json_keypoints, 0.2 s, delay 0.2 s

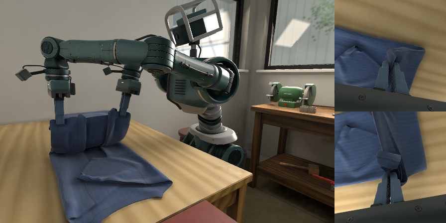R 398 119 964, 25 5 -97, 21 -98 0, 4. L 598 167 961, 3 1 -100, 21 -98 0, 8. Base. Camera 530 827 1101, -40 -90 -19, -92 40 1
{"right": {"points": [367.1, 112.8, 1079.6, 395.1, 130.9, 963.7, 400.0, 107.8, 963.7]}, "left": {"points": [594.2, 165.6, 1081.4, 601.3, 152.9, 961.4, 595.4, 180.4, 961.5]}, "base": [0.0, 0.0, 0.000]}

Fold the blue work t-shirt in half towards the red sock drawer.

{"right": {"points": [367.2, 112.3, 1079.7, 395.4, 129.5, 963.8, 399.9, 108.4, 963.8]}, "left": {"points": [594.3, 165.1, 1081.5, 601.3, 152.8, 961.5, 595.5, 179.8, 961.6]}, "base": [-1.0, 2.7, 0.000]}
